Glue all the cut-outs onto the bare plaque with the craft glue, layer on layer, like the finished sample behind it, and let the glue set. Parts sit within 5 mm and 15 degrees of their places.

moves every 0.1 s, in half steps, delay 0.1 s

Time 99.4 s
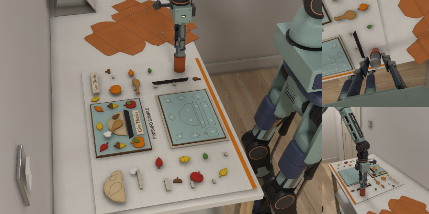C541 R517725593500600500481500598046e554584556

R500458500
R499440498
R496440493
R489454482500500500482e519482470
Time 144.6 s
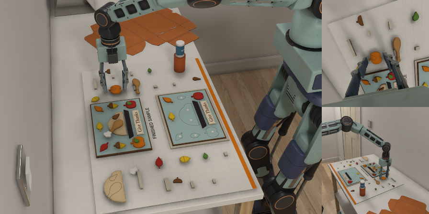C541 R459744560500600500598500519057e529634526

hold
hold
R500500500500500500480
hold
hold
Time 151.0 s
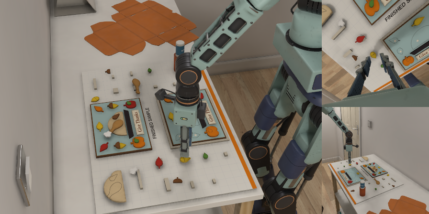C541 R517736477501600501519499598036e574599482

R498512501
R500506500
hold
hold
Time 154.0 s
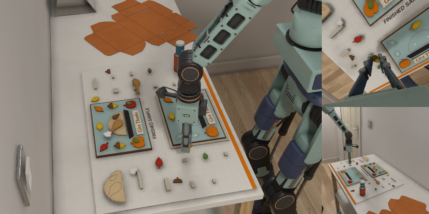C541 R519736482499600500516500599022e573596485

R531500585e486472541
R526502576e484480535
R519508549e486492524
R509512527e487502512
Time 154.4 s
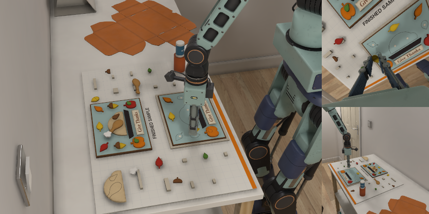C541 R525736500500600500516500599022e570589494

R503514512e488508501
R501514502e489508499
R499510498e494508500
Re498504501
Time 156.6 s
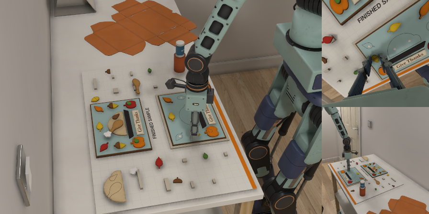C541 R526744502500600500511500599030e563594496

R500486500
R499470498
R495460495500506500500
R483468482500522500500
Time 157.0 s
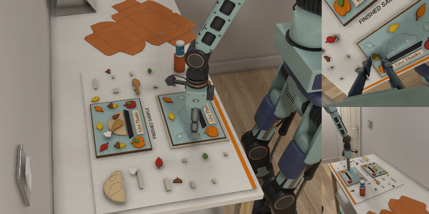C541 R526739501500600500511500599030e565592496

R466482466500542500504
R448492445500566500500e520538441
R432496431500584500500e517558429
R426498424500592500500
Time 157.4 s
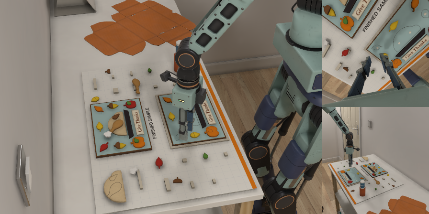C541 R517735492500600500548500588034e570594489

R424498423500596500500
R432498431500586500500
R443502441500572500500
R461508461499550502500
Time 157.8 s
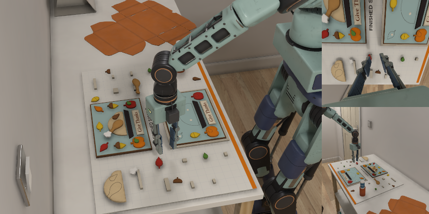C541 R502735477501600500592499540034e571609477

R478514481499528502500
R492514494499512502500
R498514499
R500508500
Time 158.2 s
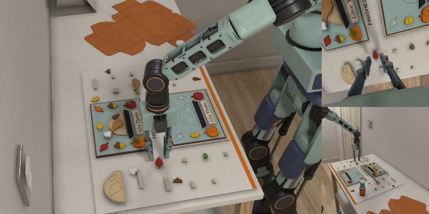C541 R497738473500600500598500521034e569616474

R500504500
R500502500
hold
hold
hold
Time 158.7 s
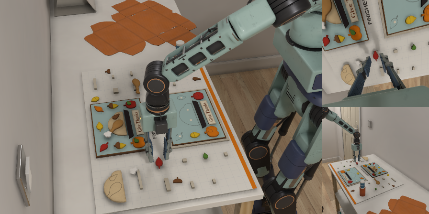C541 R497739473500600500598500522034e569617474

R500504500
R500510500
R502520499e498516494
R502526499
R502522499
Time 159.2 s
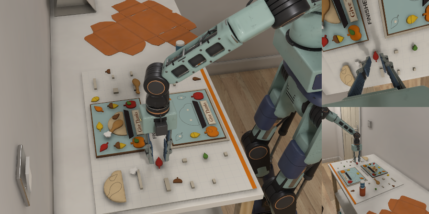C541 R497741473500600500598500522034e568618474

R502514499
hold
R500502500
hold
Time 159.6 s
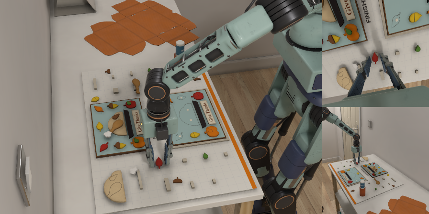C541 R498744472500600500598500522034e568620473

hold
R500500500500500500481
hold
hold
hold
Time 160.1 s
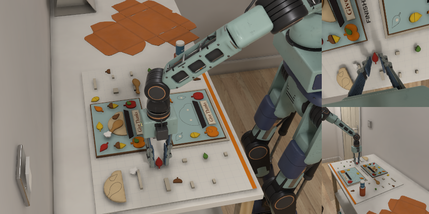C541 R498745472500600500598500522025e568620473

hold
hold
R500498500500500500493
R500490500
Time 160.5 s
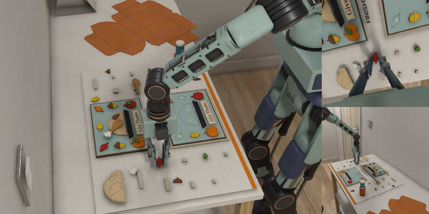C541 R498744472500600500598500522021e568620473

R501476502500498500500
R501462502500496500500
R503462505499484498500
R510476514499464498500
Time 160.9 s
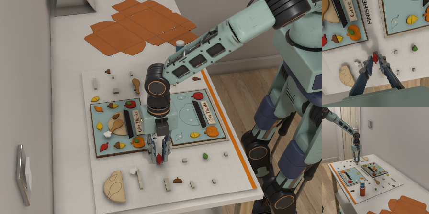C541 R498739473499600500597501523021e569617474

R513488526500440500500
R517494533500416500500e495466522
R522498538500402500500
R523500539500398500500
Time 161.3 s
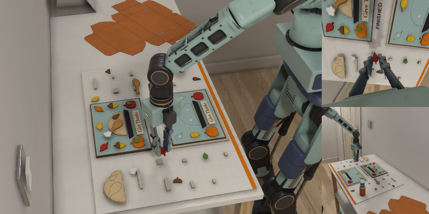C541 R501736477500600500579500562021e569609478

R521498540500396500500
R521498540500396500500
R522498538500396500500
R522498538500398500500
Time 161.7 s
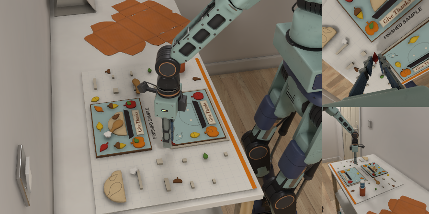C541 R505736486500600500513500599021e565600488

R523498539500396500500e486470547
R521498540500396500500
R520500538500400500500
R520500536500408500500
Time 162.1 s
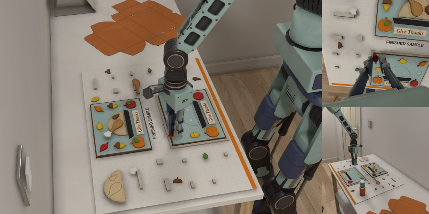C541 R510735495500600500439500579021e562593499

R515504527500428500500
R508510516500454500500
R504514509502476499500
R501516504
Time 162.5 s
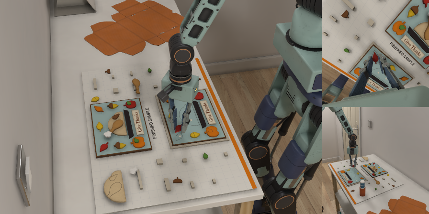C541 R513736501500600500407500537021e558590508

R500514500500498500500
R500508500
hold
hold
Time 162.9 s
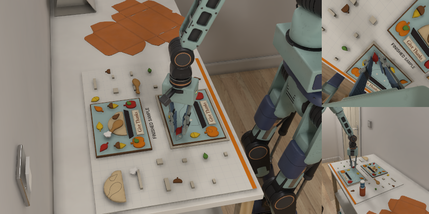C541 R514739501500600500405500533021e557592508

hold
R500504500
R499510498
R501518498
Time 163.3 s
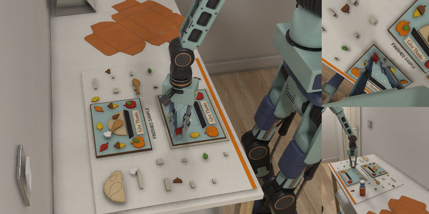C541 R514739501500600500406500533021e556592508

R501524498500502500500
R501520498
R501512498
hold
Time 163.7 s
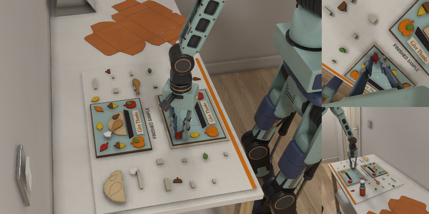C541 R514744500500600500406500533021e554595507

R500502500500500500510
R500500500500500500507
hold
R500502500
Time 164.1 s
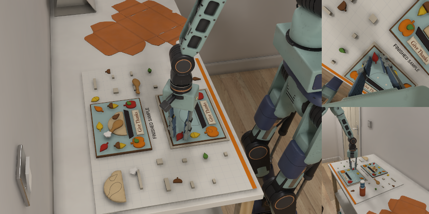C541 R514744500500600500406500534028e554595507

hold
hold
R500494500
R500484500
R498468499500502500500
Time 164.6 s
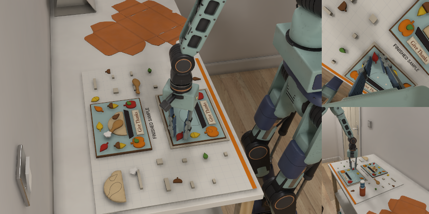C541 R514743500500600500406500534028e554595507

R492458492500506500500
R473468470498518501500
R453486448496530501540e503518466
R434498429496542501540
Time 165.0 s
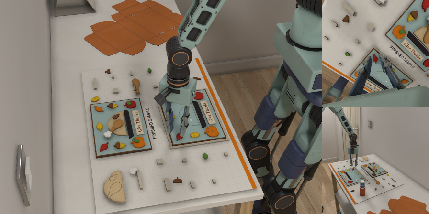C541 R510736496499600499410500543028e558591506

R421502413495552503540
R417504406495556503540
R415502405495556505540
R413502405496556507540
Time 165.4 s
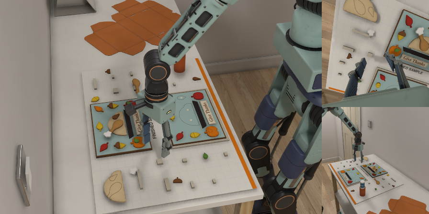C541 R493736477497600497432500574076e557602495

R413502407496556507540
R417502412496554507530
R425504418498548507500
R445508440498536507500
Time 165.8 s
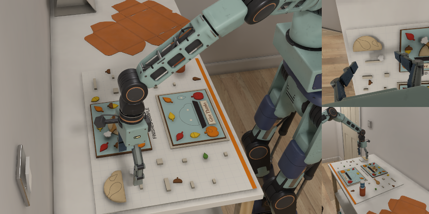C541 R475737457491600497468500595127e554620485

R466514466497522505500
R482516486497510505500
R493518498
R498512501
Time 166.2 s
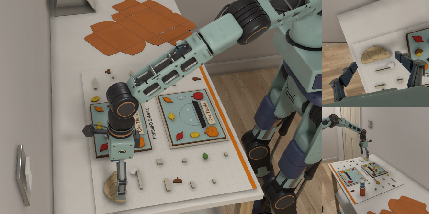C541 R469740450488599498482500598127e551634483

R499508502500500500500
hold
hold
hold
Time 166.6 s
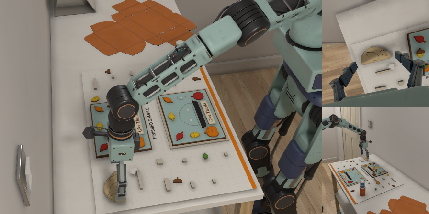C541 R469741451488599498482500598127e551635483

R500504500
R500510500
R502520499
R502526501
R502524501
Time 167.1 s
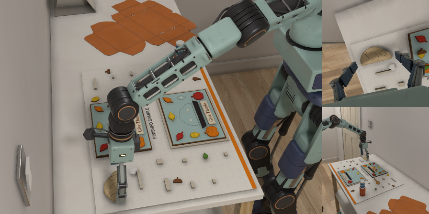C541 R469743450488599498482500598127e551636483

R502514499
R502506499
hold
hold
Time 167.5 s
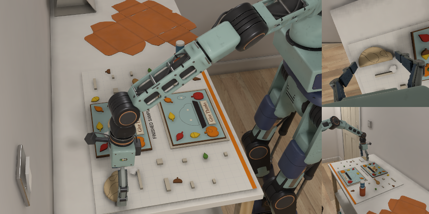C541 R469747451488599498482500598127e550638483

hold
R500500500500500500480
hold
hold
hold
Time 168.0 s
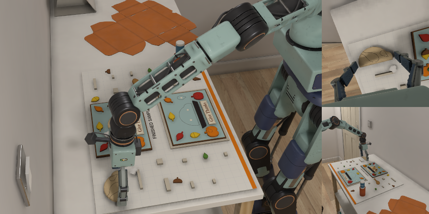C541 R469747451488599498482500598120e550638483

hold
hold
R500496500500500500493
R500490500500500500504
R500476500
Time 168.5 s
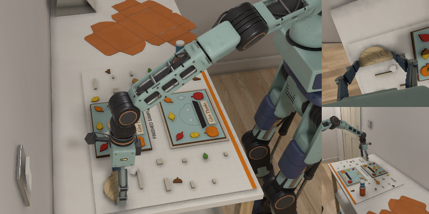C541 R469747451488599498482500598114e550638483

R500458500e511474495
R506452507
R516462521
R530478542500500500500
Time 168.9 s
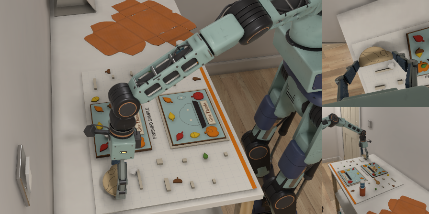C541 R470739451488599498482500598114e552632482

R548492566
R564498585
R570500593
R575502596
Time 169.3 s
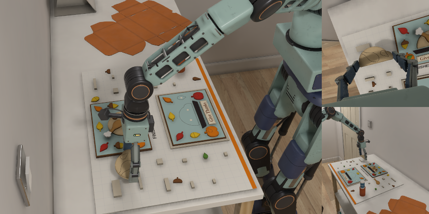C541 R481736467487599497481501598114e559611485

R574500599
R574500599e511440541
R571502597e506446546
R571502597e500450556
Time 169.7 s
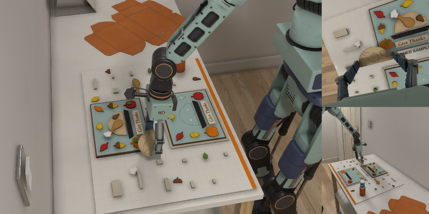C541 R495736485487599497481501598114e561599492

R573500597e495452566
R571500597e492456572
R571502597e489460584
R568502592e487466590
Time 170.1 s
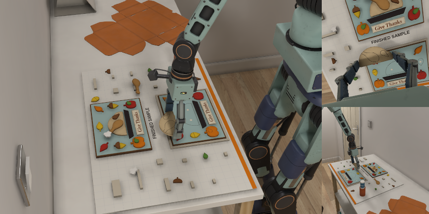C541 R510736506487599497482500598114e560588507

R561502583e487474590
R548506564e487488576
R529514540e484500556
R513518519e481510532
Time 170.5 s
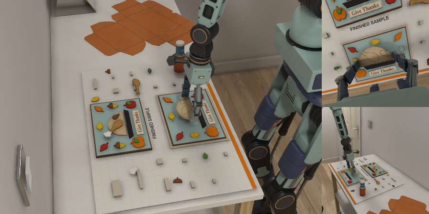C541 R524737524488599497482500598114e557582527

R506520507e482514517
R501516502
R500510500
hold
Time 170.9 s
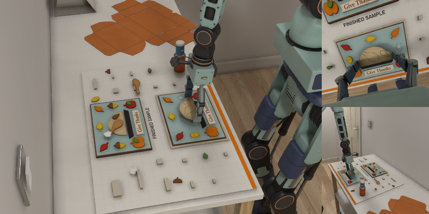C541 R526741527488599498482500598114e554585532

hold
hold
R500504500
R500510500
R498518501
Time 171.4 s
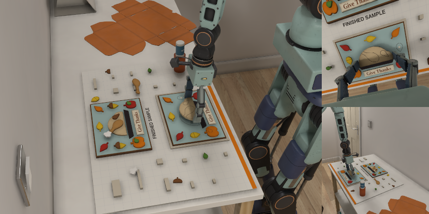C541 R526741527488599498482500598114e553586532

R500524500
R500520500
R501512502
hold
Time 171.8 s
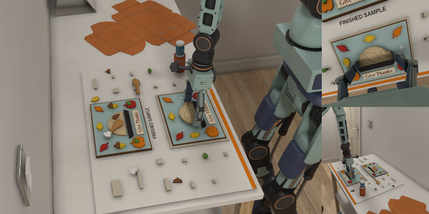C541 R525746527488599498482500598114e549589533

R500500500500502500510
R500500500500502500507
hold
hold
